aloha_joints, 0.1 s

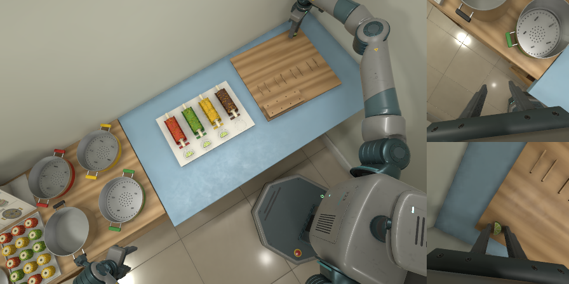R joints 103 67 -121 44 -73 80 164, 552 -796 30, 0 0 -100, 17 99 0, 38. L joints 88 53 -71 70 -98 106 30, 680 500 141, 0 1 -100, 24 -97 -1, 62. Torso joints 616. Base. Camera 443 135 1086, 18 -19 -96, -88 -48 -7
[1.534, 0.918, -1.231, 1.230, -1.707, 1.852, 0.530, 0.49, 1.790, 1.171, -2.105, 0.770, -1.268, 1.404, 2.863, 0.29, 0.616, 0.000, 0.000, 0.000]

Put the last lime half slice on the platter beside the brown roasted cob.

[1.534, 0.918, -1.231, 1.230, -1.707, 1.852, 0.530, 0.49, 1.789, 1.172, -2.104, 0.770, -1.268, 1.405, 2.861, 0.27, 0.616, 0.000, 0.000, 0.000]
